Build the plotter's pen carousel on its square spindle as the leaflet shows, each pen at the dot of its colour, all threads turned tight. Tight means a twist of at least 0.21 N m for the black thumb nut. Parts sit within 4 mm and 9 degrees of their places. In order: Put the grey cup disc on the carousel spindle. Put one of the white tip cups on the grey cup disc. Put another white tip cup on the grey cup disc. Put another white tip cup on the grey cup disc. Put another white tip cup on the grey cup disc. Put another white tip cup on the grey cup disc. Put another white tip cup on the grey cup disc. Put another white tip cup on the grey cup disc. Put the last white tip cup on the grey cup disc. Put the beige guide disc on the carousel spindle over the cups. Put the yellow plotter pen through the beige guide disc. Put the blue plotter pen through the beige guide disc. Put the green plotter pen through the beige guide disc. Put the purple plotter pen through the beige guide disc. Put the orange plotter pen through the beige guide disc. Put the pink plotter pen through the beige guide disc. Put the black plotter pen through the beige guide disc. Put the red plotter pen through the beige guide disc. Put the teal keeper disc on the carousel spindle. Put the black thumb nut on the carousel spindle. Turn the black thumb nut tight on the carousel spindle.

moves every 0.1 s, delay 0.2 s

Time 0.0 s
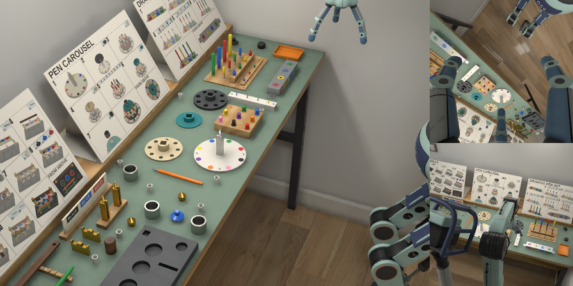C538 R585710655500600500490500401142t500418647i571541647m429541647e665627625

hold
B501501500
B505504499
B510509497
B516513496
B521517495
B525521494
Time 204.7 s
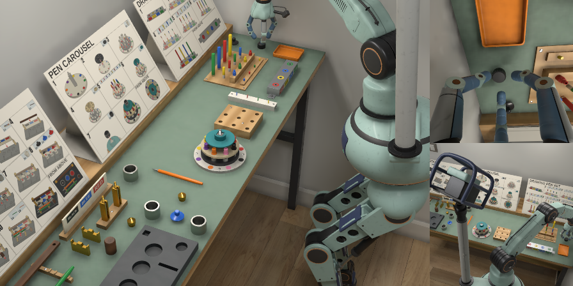C538 R542783781501600500416500446042t500471646i525514647m475514646e575678713

R500506502
R500506502
R500505501
R500505501
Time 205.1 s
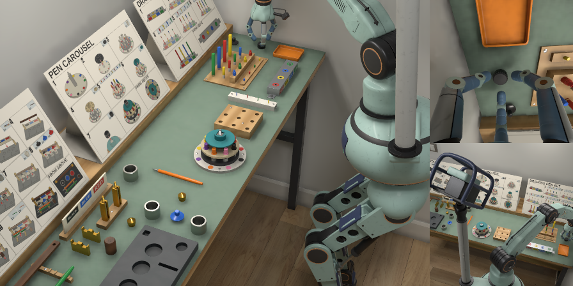C538 R542786782501600500416500446042t500471646i525514647m475514646e575680714

R500505500
R500506500
R500506500500500501500
R500505500
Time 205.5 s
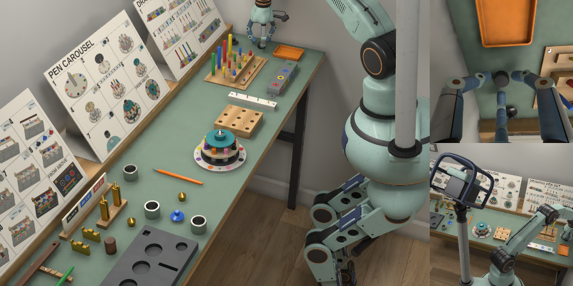C538 R542788783500600500416500446042t500471646i525514647m475514646e575682715

hold
R500501500
hold
hold
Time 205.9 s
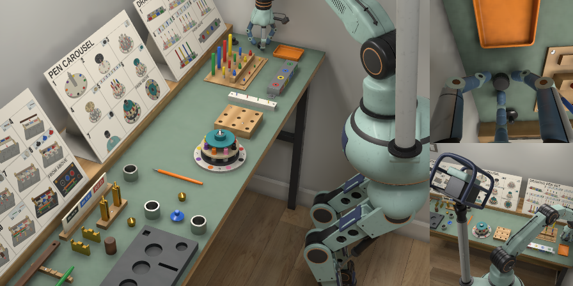C538 R542790783500600500416500446042t500471646i525514647m475514646e575682715

Rt500505500i495498500m504498500
hold
Ri495497500m504498500
Rt500505500i495497500m504498500
Ri495497500m504498500
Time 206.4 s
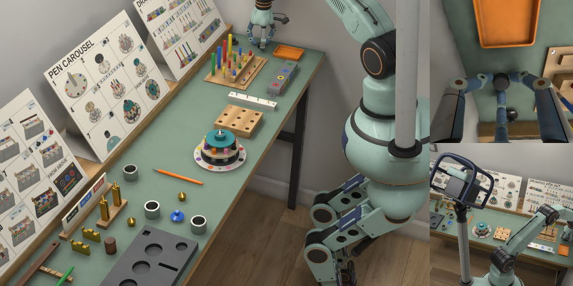C538 R542790783500600500416500446034t500475646i521512647m478513646e575682715

Rt500505500i495497499m504498500
Rt500499500i499499499m504498500
Rt500502499i496497498m503498499
Rt500506497i491495496m507496496
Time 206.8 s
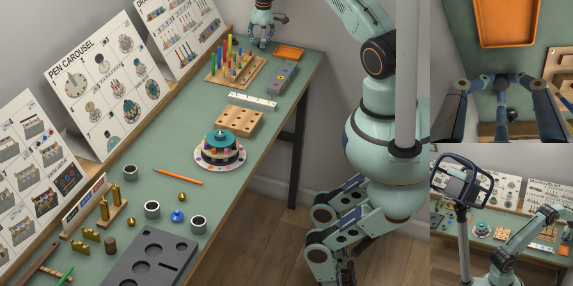C538 R542790783500600500416500446027t500478647i518511647m481511647e575682715

Rt500508497i490495496
hold
hold
R500490500t500506498i492494496m507496497
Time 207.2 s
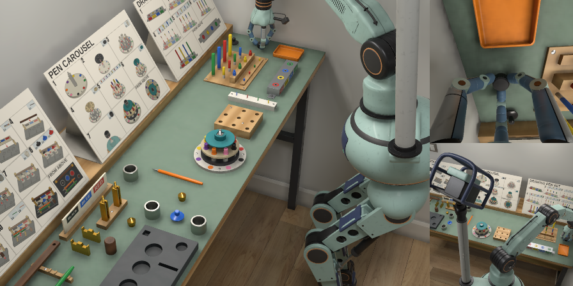C538 R542790783500600500416500446026t500479646i517510647m482510646e575682715

R500478500
R500465499
R500456499
R500450496500497499500
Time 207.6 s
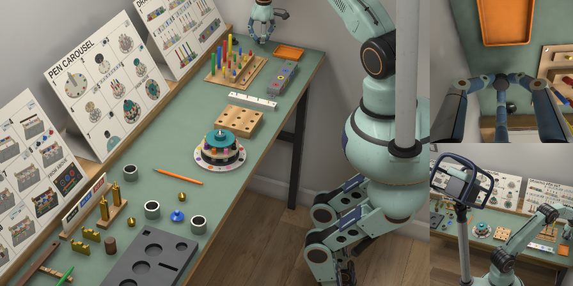C538 R542781783499600500416500446026t500479646i517510647m482510646e576677713

R498450491500494499500
R494460477500488500500t500508497i490494495m509495496
R491471462499483500500i489493495
R489482453499481500500i490494495
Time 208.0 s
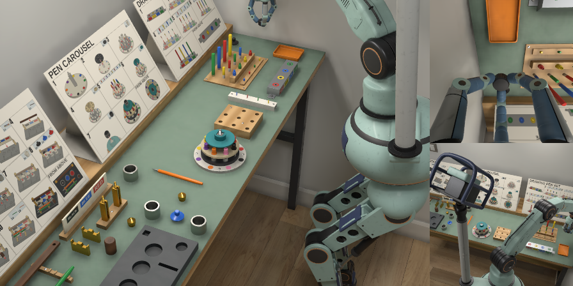C538 R541761778500600501422500438025t500479646i517510647m482510646e578665705

R488491451500481500500i489493495
R488496450500481499500t500509496m510494495
R488499450499481499500
R488500450499481500500t500507497i491494496m508495497
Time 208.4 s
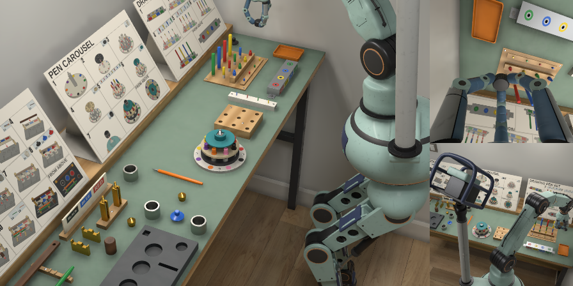C538 R536756757500600501443501418025t500479646i517510647m482510646e578652691

R488500450499481500500i492494496m507496497
R488500449499480500500t500506498
R488500450499481500500t500507498i491494496m508496497
R487500450499481500500t500508497i490493495m509495496
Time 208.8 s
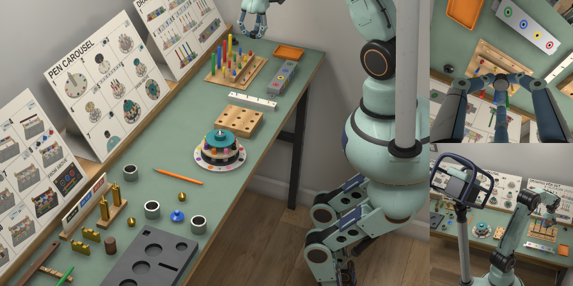C538 R532756737500600501466500406025t500479646i517510647m482510646e578647681

R487500449500481500500t500509496i489493494m510494495
R488500449500481500500t500508496i490494495m508495496
R488500449499481500500t500507497i492494496m507496497
R488500450499481500500
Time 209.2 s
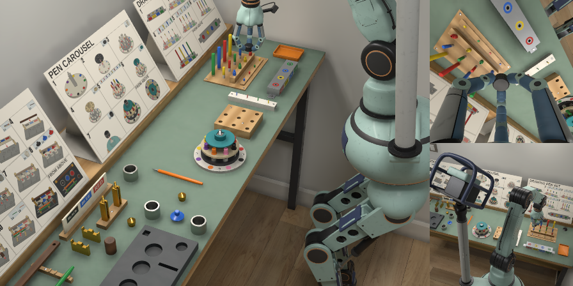C538 R525756712500600501498501400025t500479646i517510647m482510646e580640668

R487500451499481500500i491493495m508495496
R487499450499480500500t500508497i489493495m509495496
R488500450499480500500t500509497m510494496
R488500450499481500500
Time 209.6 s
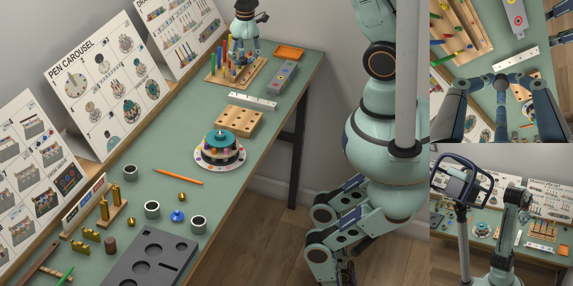C538 R521756693500600501524501403025t500479646i517510647m482510646e580638661

R487500450499481500500
R487500449499481500500
R488500449499481500500
R488500450499481500500
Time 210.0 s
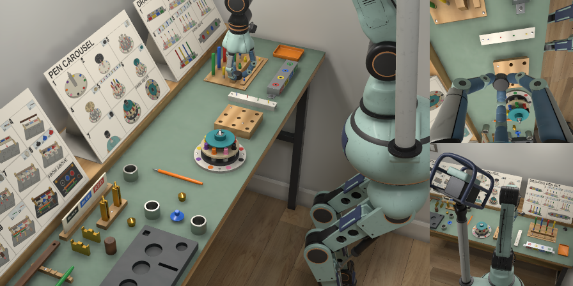C538 R515756671500600501551500414025t500479647i517510647m482510646e580637654

R487500450499481500500
R487500450499481500500
R487501449499481500500
R488502450499481500500
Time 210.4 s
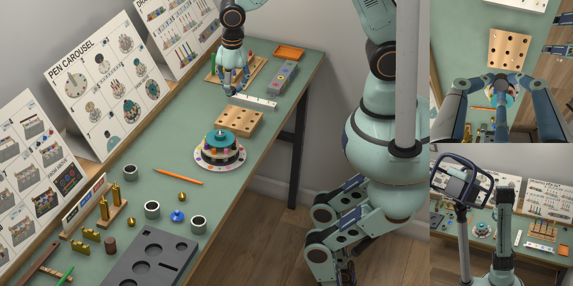C538 R509756646500600501576500435025t500479647i517510647m482510646e577638647

R488504451499481501500
R488507455499483501500
R490511462499485500500
R494515476500489500500
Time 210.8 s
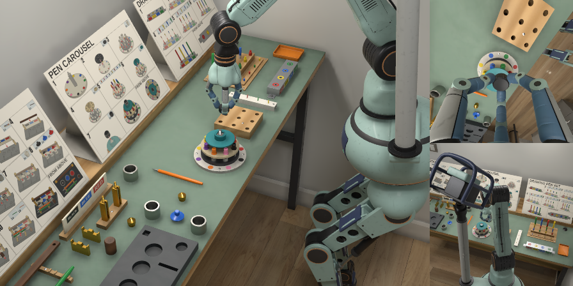C538 R505757627500600501590500456025t500479647i517510647m482510646e573640641

R497516490500494500500
R499510497499497500500t500508497i491494496m508495496
Rt500506497i493495497m506496497
hold
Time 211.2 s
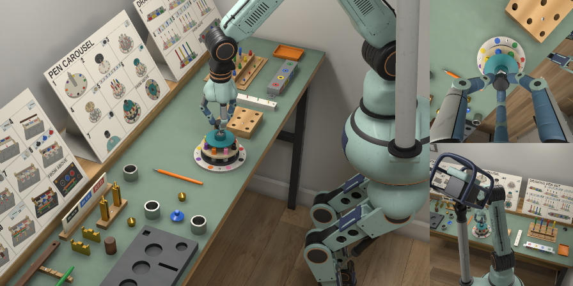C538 R503763618500600501595500469025t500479647i517510647m482510646e567644636

hold
hold
R500501500
R500502500
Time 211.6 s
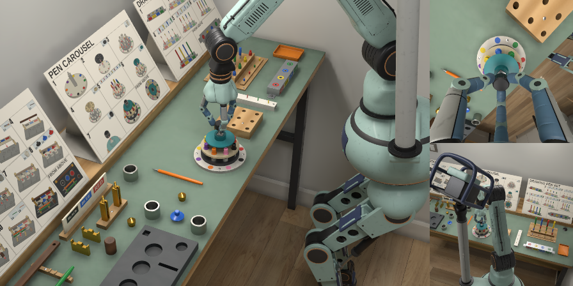C538 R503763618500600500595500470026t500479646i518510647m482510646e567644636

R500504500
R500505500
R500505500
R500505500
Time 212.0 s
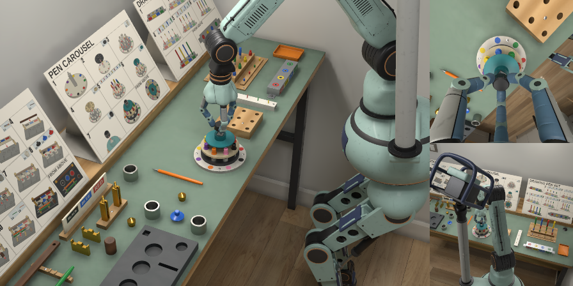C538 R503765618500600500595500470026t500479646i518510647m482510646e567645636

R501505500
R500504500
R500503500
R500503500
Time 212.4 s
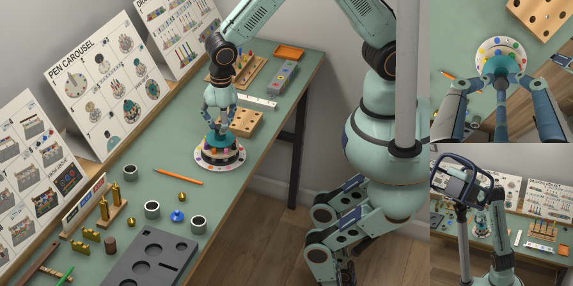C538 R503767618500600500595500470026t500479646i518510647m482510646e565646636

R500502500
Rt500507498i491494496m508496497
Rt500508497i490493495m509495496
Rt500509496i489492494m510494495
hold
R500502500499504500500i489493495
R500501500499512500500
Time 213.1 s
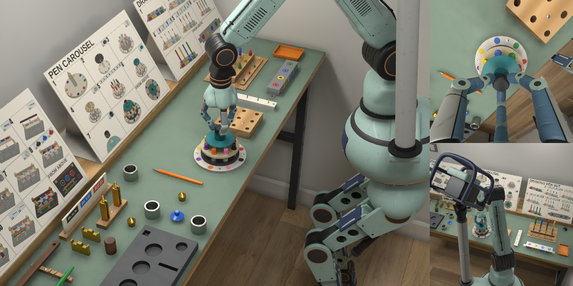C538 R503767618500600500595500470025t500479646i517510647m482510646e565646636

R500501500500524500500
R500502500500539500500
R500501500500549500500
R500501500500552500500
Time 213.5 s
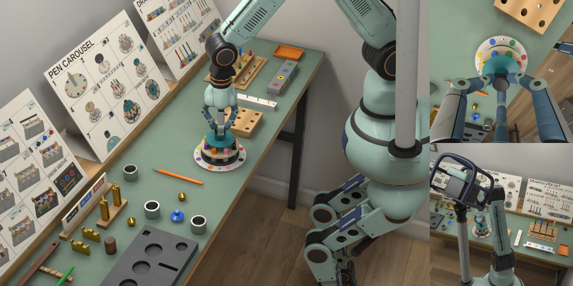C538 R503767618500600500578500438025t500479646i518509647m483510646e565646636

R500501500500552500500
R500501500499552499500
R500501500499552499500
R500501500500552500500
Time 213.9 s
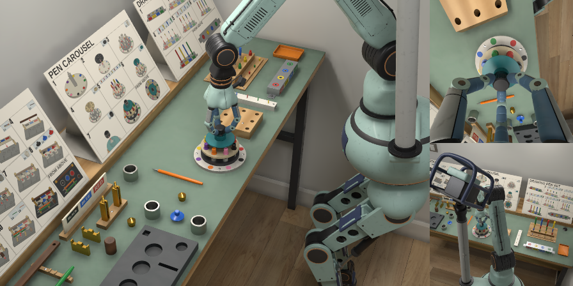C538 R503767618500600499513499401025t500479646i517509647m483510646e565646636

R500501500500552500500
R500501500500553500500
R500501500500552500500
R501501500500552500500
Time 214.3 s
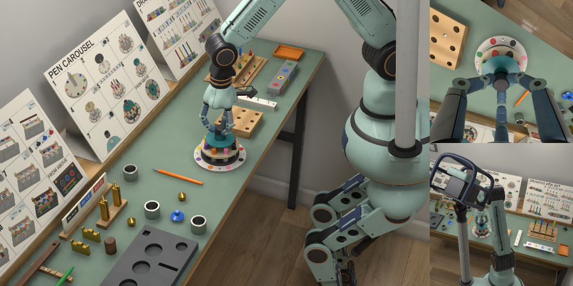C538 R503767618500600500447499415025t500479646i518510647m483511646e565646636

R501501500499551500500
R500501500499552500500
R500501500500552499500
R501501500500553499500i488494495m509493496
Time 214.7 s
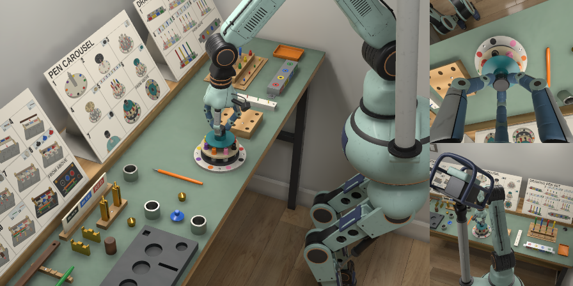C538 R503768618499600499401499487025t500479646i518510647m483511646e565646636

R501501500500553500500
R501501500500552500500
R501501500499551500500
R500501500499552500500
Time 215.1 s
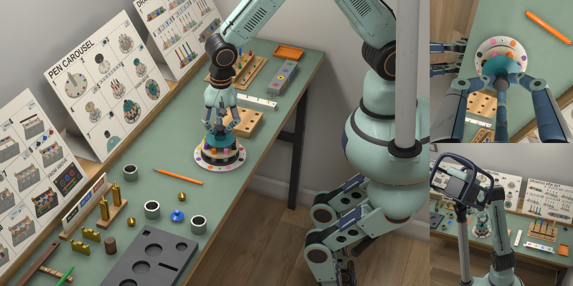C538 R503768618500600500421500561025t500479646i517510647m482511646e565646636

R500501500500552500500
R501501500500551499500
R501501500500551499500
R500501500500552500500
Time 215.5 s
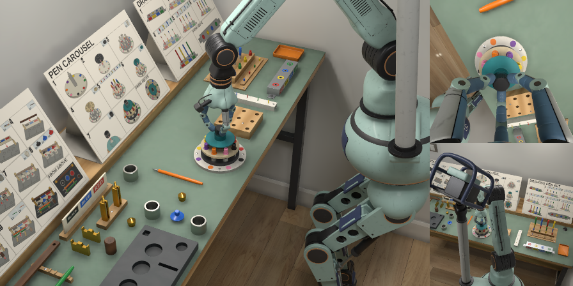C538 R503768618500600500477500597025t500479646i517510647m482510646e565646636

R500501499500552500500
R500501499499551500500
R500501500500545500500
R500501500500531500500
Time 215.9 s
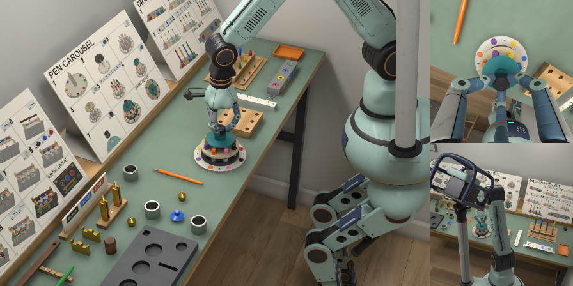C538 R503768618500600499560501580025t500479646i517510647m482510646e565646636

R500502499500517500500t500504499i494497498m505496498
R500502500500507500500t500501500i500500501m501500500
Rt500498500i502501500m498501500
Rt500497500i503502500m497502500
